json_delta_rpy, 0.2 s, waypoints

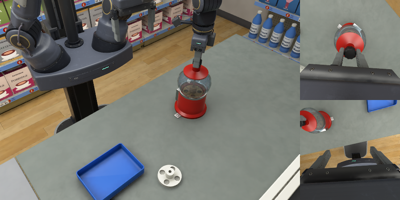R 439 75 1174, 0 0 -100, 0 -100 0, 110. L 528 277 1037, 0 0 -100, -64 77 0, 32. Base. Camera 1087 -282 1590, -61 39 -70, 54 84 0

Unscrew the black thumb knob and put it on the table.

{"right": {"position": {"x": -0.1, "y": 0.1, "z": 0.1}}, "left": {"position": {"x": 0.5, "y": 0.5, "z": 2.8}, "rotation": {"roll": 0.0, "pitch": 0.1, "yaw": 30.5}, "grip": 0.18}, "base": {"forward": 0.0, "left": -0.2, "turn_left": 0.0}}
